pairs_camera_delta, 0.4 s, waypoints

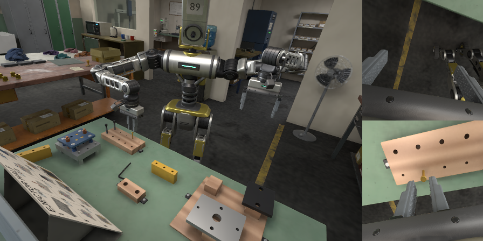R -240 36 936, -8 88 47, -85 -31 43, 22. L 305 -42 761, -8 88 47, -88 -29 38, 110. Base. Camera 590, 9 -88 -47

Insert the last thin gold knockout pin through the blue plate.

R: position x=-3 y=+15 z=+9 | base forward=+0 left=+0 turn_left=+0.0
